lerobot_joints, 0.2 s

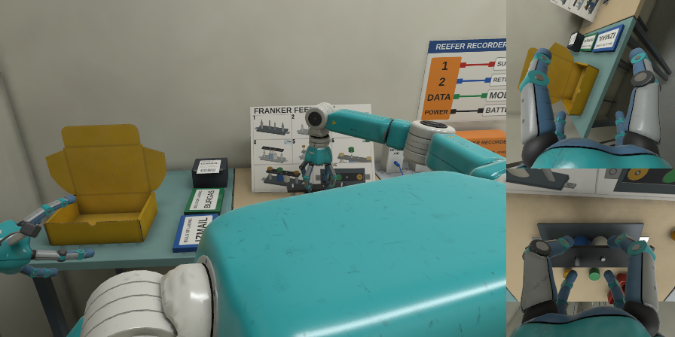R joints 83 39 -64 60 -95 95 8, 598 -227 73, 0 0 -100, -88 -47 0, 67, tips 0 -40 123, 40 0 123, 0 40 123, -40 0 123. L joints 2 42 48 123 -82 88 -129, 373 426 182, 69 -62 -37, -71 -68 -19, 126, tips 0 73 123, 73 0 123, 0 -73 123, -73 0 123. Torso joints 399. Base. Camera -232 238 532, 88 -27 -40, -31 -95 -3
{"right_j1.pos": 83.1, "right_j2.pos": 39.1, "right_j3.pos": -63.8, "right_j4.pos": 59.5, "right_j5.pos": -95.5, "right_j6.pos": 94.8, "right_j7.pos": 8.0, "right_grip.pos": 53, "right_thumb_x.pos": 0.0, "right_thumb_y.pos": -40.4, "right_thumb_z.pos": 122.9, "right_index_x.pos": 39.8, "right_index_y.pos": 0.0, "right_index_z.pos": 123.0, "right_middle_x.pos": 0.0, "right_middle_y.pos": 40.3, "right_middle_z.pos": 122.9, "right_ring_x.pos": -40.4, "right_ring_y.pos": 0.0, "right_ring_z.pos": 122.8, "left_j1.pos": 1.7, "left_j2.pos": 42.0, "left_j3.pos": 47.7, "left_j4.pos": 123.1, "left_j5.pos": -81.8, "left_j6.pos": 87.8, "left_j7.pos": -128.6, "left_grip.pos": 100, "left_thumb_x.pos": 0.0, "left_thumb_y.pos": 72.7, "left_thumb_z.pos": 123.1, "left_index_x.pos": 72.8, "left_index_y.pos": 0.0, "left_index_z.pos": 123.1, "left_middle_x.pos": 0.0, "left_middle_y.pos": -72.8, "left_middle_z.pos": 123.1, "left_ring_x.pos": -72.8, "left_ring_y.pos": 0.0, "left_ring_z.pos": 123.1, "t1.pos": 398.8, "forward.pos": 0.0, "left.pos": 0.0, "turn_left.pos": 0.0}

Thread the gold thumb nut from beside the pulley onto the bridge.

{"right_j1.pos": 84.7, "right_j2.pos": 39.5, "right_j3.pos": -63.3, "right_j4.pos": 59.5, "right_j5.pos": -94.6, "right_j6.pos": 96.5, "right_j7.pos": 8.1, "right_grip.pos": 50, "right_thumb_x.pos": 0.0, "right_thumb_y.pos": -36.4, "right_thumb_z.pos": 122.9, "right_index_x.pos": 35.8, "right_index_y.pos": 0.0, "right_index_z.pos": 123.0, "right_middle_x.pos": 0.0, "right_middle_y.pos": 36.3, "right_middle_z.pos": 122.9, "right_ring_x.pos": -36.4, "right_ring_y.pos": 0.0, "right_ring_z.pos": 122.8, "left_j1.pos": 1.7, "left_j2.pos": 42.0, "left_j3.pos": 47.7, "left_j4.pos": 123.1, "left_j5.pos": -81.8, "left_j6.pos": 87.8, "left_j7.pos": -128.6, "left_grip.pos": 100, "left_thumb_x.pos": 0.0, "left_thumb_y.pos": 72.7, "left_thumb_z.pos": 123.1, "left_index_x.pos": 72.8, "left_index_y.pos": 0.0, "left_index_z.pos": 123.1, "left_middle_x.pos": 0.0, "left_middle_y.pos": -72.8, "left_middle_z.pos": 123.1, "left_ring_x.pos": -72.8, "left_ring_y.pos": 0.0, "left_ring_z.pos": 123.1, "t1.pos": 398.8, "forward.pos": -0.1, "left.pos": 0.0, "turn_left.pos": 0.0}
